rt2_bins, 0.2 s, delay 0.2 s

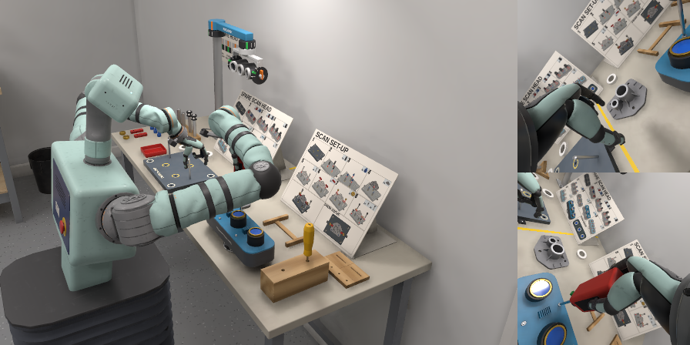R 497 57 1062, 1 -2 -100, 88 47 0, 35, tips 11 15 104, 15 62 105, 2 63 105. L 442 300 969, 0 1 -100, -100 9 0, 40, tips 13 -3 105, 13 -75 105, 6 -37 62. Base. Camera -151 -1180 1746, 44 77 -46, 87 -49 1

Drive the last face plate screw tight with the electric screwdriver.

0 129 127 128 128 130 125 190 128 128 128 128 128 128 128 128 128 128 128 128 128 128 128 129 128 128 128 128 128 128 128 128 128 128 128 128
